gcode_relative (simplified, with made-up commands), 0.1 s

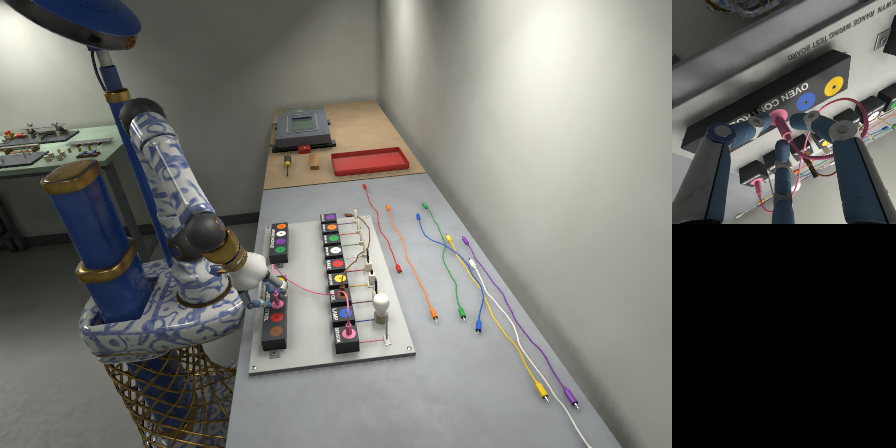R 287 -197 78, 38 23 -90, 71 55 44, 28, tips 0 -26 149, 19 5 144, -18 8 145. Base. Camera 412 -934 702, 4 85 -52, 99 -9 -7

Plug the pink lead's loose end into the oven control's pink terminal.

G91 G1 X1.1 Y0.2 Z3.8 A-3.0 B5.4 C-0.1 S24.5
M100 (thumb) 0.0 2.1 -0.9
M100 (index) -0.9 1.5 0.5
